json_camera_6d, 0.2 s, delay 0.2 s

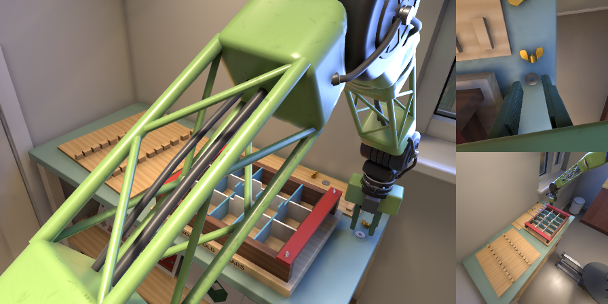R 322 188 850, -3 84 54, 89 27 -37, 31. Base. Camera 632, 3 -84 -55
{"arm": {"position": [0.322, 0.188, 0.850], "rotation": [0.463, -0.471, 0.751, 0.886, 0.273, -0.375], "gripper": 0.031}, "base": [0.000, 0.000, 0.000]}

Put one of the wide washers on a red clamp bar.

{"arm": {"position": [0.321, 0.204, 0.861], "rotation": [0.448, -0.476, 0.757, 0.894, 0.264, -0.363], "gripper": 0.031}, "base": [0.000, 0.000, 0.000]}
